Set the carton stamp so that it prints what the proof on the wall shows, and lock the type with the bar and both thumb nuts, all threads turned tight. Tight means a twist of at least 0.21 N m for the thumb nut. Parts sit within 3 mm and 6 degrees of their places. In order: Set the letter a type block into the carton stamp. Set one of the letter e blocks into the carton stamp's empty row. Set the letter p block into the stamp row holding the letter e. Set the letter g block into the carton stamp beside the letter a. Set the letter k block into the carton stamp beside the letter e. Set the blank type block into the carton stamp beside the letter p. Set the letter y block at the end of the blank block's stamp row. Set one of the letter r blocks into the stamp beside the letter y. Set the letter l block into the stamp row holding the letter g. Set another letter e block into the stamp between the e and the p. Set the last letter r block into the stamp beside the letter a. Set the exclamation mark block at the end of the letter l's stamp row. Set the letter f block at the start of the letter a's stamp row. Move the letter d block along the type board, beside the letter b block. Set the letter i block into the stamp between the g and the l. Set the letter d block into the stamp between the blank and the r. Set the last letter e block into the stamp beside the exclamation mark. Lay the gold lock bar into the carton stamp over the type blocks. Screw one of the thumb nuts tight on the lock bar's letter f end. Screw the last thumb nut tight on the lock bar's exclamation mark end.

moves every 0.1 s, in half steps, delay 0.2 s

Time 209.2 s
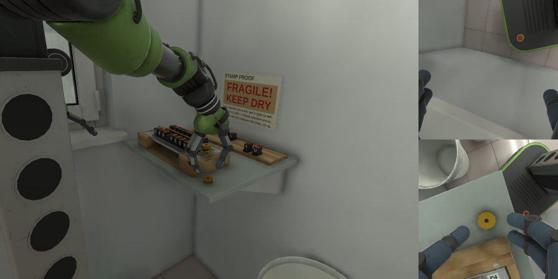C518 R501564395498600499410497456043t500470645i512530647m488530647e464481310 L394565427524594525434534433126t500575645i512426647m488426647e333478369

hold
hold
R502500503
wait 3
R499518503t500504501i500495500m500495500
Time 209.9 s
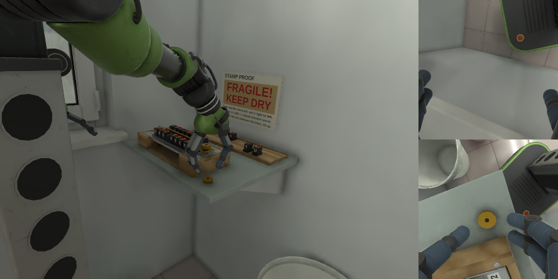C518 R501564395498600499410497456043t500470645i512530647m488530647e464481310 L394565427524594525434534433126t500575645i512426647m488426647e333478369

R499538503i500494500
R499550506502500499500t500505501m500494500
R501548504t500506500i500494500m500494500
R501534504t500506500i500494500m500494500
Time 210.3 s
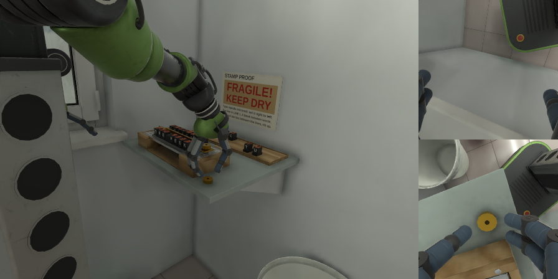C518 R501569396498600499410497456035t500473646i512525647m488526647e465482311 L394565427524594525434534433126t500575645i512426647m488426647e333478369

Rt500507500i500494500m500494500
Rt500506500i500494500m500494500
Rt500506500i500494500m500494500
Rt500501500i500499500m500494500
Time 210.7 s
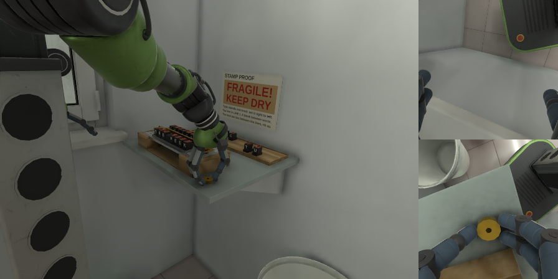C518 R501573396498600500410498456022t500480646i512519647m488519647e466483312 L394564427524594525434534433126t500575645i512426647m488426647e333478369

R499498498t500501499m500494500
R499478498t500505498i500496498m500498499
R500452500t500509497i500493498m500497498
R496416508t500508498i500494498m500498498
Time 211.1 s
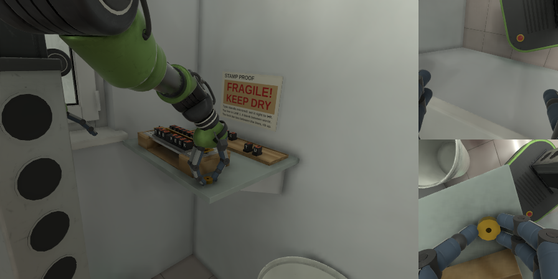C518 R501572396498600500410498456020t500480646i512518647m488516648e466483312 L394565427524594525434534433126t500575645i512426647m488426647e333478369

R491394518m500496498
R473396545i500494498
R458418574t500507498i500493498m500495498
R442450600t500508497m500494498
